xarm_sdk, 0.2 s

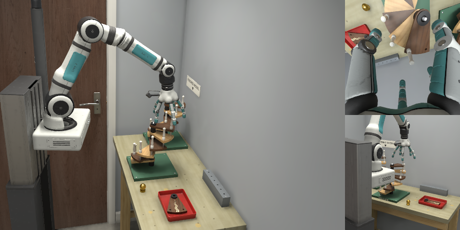R 573 163 337, 12 5 -99, 86 50 13, 139, tips 0 -79 150, 91 -30 144, 45 62 151, -45 62 151, -91 -30 144. Base. Camera 409 -1472 1017, 10 92 -38, 99 -8 7
arm.set_servo_cartesian([573.5, 163.5, 336.5, 172.6, 1.0, 120.3])
arm.set_gripper_position(748)
arm.move_thumb(0.0, -79.3, 150.4)
arm.move_index(90.8, -29.6, 144.0)
arm.move_middle(45.3, 62.1, 150.9)
arm.move_ring(-45.1, 61.9, 150.9)
arm.move_little(-90.9, -29.6, 144.3)
base.move(0.0, 0.0, 0.0)

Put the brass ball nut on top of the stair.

arm.set_servo_cartesian([573.7, 163.6, 336.4, 172.6, 0.9, 120.3])
arm.set_gripper_position(850)
arm.move_thumb(0.0, -91.3, 146.7)
arm.move_index(86.0, -28.2, 146.4)
arm.move_middle(52.6, 72.0, 146.6)
arm.move_ring(-52.7, 73.0, 146.7)
arm.move_little(-85.9, -28.3, 146.4)
base.move(0.0, 0.1, 0.0)
